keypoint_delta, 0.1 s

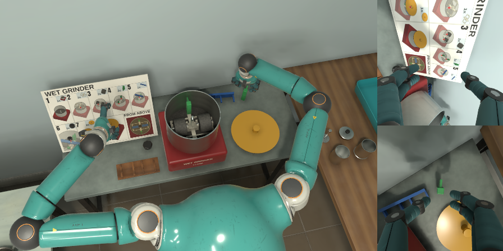R 269 1278 867, 14 97 20, 95 -7 -29, 37, tips 0 -28 146, 12 27 146, -12 27 147. L -275 1134 621, 6 65 76, -14 -75 65, 81, tips 0 50 145, 12 -49 147, -12 -49 147. Base. Camera 1402, 1 89 46, 100 -1 0

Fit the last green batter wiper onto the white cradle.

R503513503495500501504500499t500500500i500500500m500500500 L500500500499497503501503497t500500500 B500500500
